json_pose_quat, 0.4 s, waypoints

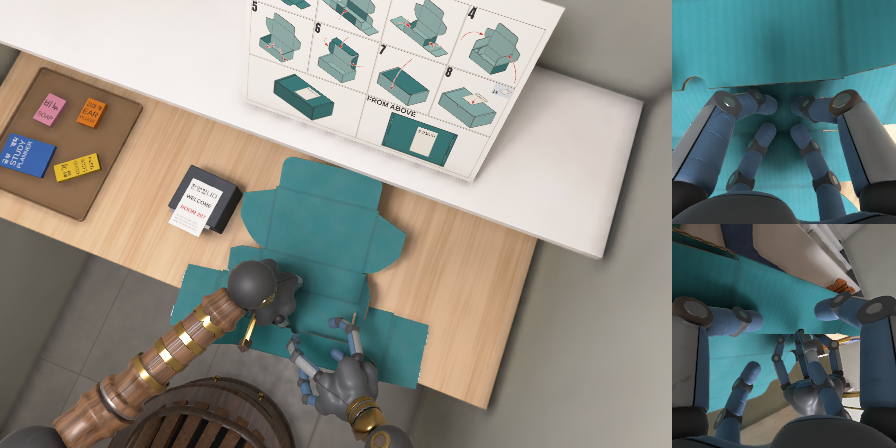R 536 -233 73, 37 60 -71, -5 77 63, 85, tips 0 -45 174, 60 0 179, 0 60 179, -60 0 179. L 605 -95 21, 1 0 -100, -73 68 -1, 32, tips 0 26 179, 26 1 179, 2 -26 179, -27 -1 179. Base. Camera 573 -261 1134, 21 8 -97, 35 -94 0
{"right": {"position": [0.536, -0.233, 0.073], "rotation": [0.186, 0.038, 0.924, 0.333], "gripper": 0.085, "thumb": [0.000, -0.045, 0.174], "index": [0.060, 0.000, 0.179], "middle": [0.000, 0.060, 0.179], "ring": [-0.060, 0.000, 0.179]}, "left": {"position": [0.605, -0.095, 0.021], "rotation": [0.005, -0.399, 0.917, -0.003], "gripper": 0.032, "thumb": [0.000, 0.026, 0.179], "index": [0.026, 0.001, 0.179], "middle": [0.002, -0.026, 0.179], "ring": [-0.027, -0.001, 0.179]}, "base": [0.000, 0.000, 0.000]}

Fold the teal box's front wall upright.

{"right": {"position": [0.537, -0.228, 0.063], "rotation": [0.178, 0.038, 0.920, 0.347], "gripper": 0.123, "thumb": [0.000, -0.084, 0.181]}, "left": {"position": [0.601, -0.093, 0.008], "rotation": [0.001, -0.398, 0.918, 0.003], "gripper": 0.042, "thumb": [0.000, 0.031, 0.181], "index": [0.032, 0.002, 0.182], "middle": [0.002, -0.030, 0.181], "ring": [-0.028, -0.003, 0.180]}}
